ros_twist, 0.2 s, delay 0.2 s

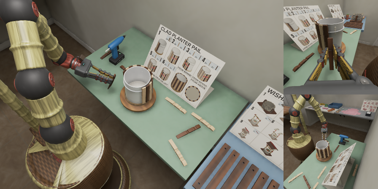R 395 126 132, 48 -80 -36, -86 -51 -1, 18. Base. Camera 23 -472 1001, 40 38 -83, 69 -72 0

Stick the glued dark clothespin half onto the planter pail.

twist: {linear: {x: 0.011, y: -0.099, z: 0.036}, angular: {x: -0.38, y: -0.36, z: 0.39}}
gripper: {position: 0.015}
cmd_vel: {linear: {x: 0.000, y: 0.000}, angular: {z: 0.00}}
